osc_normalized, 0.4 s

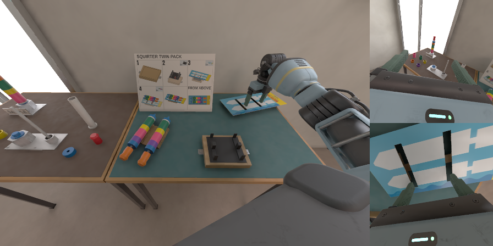R 591 -599 62, -1 0 -100, -8 -100 0, 90. L 401 495 394, 97 22 -7, 22 -97 -8, 110. Base. Head -22 45. Camera 215 -31 464, 65 -27 -71, -38 -93 0

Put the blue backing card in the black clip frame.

[0.043, 0.010, -0.092, 0.001, 0.001, -0.025, -0.64, 0.000, 0.000, 0.000, 0.000, 0.000, 0.000, -1.00, 0.000, 0.000, 0.000, 0.000, 0.000]
